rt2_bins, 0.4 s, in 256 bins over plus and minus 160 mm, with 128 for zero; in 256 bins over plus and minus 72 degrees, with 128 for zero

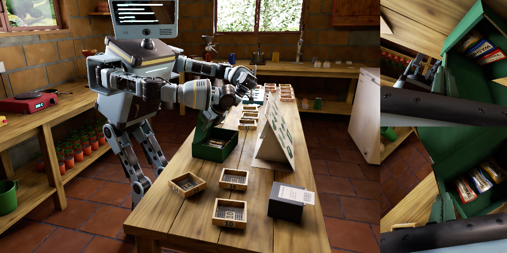R 539 -108 936, -56 5 -82, 20 98 -7, 2. L 500 151 936, -52 -22 -83, 48 -87 -7, 2. Base. Camera 1175 -1102 1406, -55 75 -37, 81 58 -2

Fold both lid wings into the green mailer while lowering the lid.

0 128 146 128 137 127 169 254 133 110 127 120 125 88 254 128 128 128
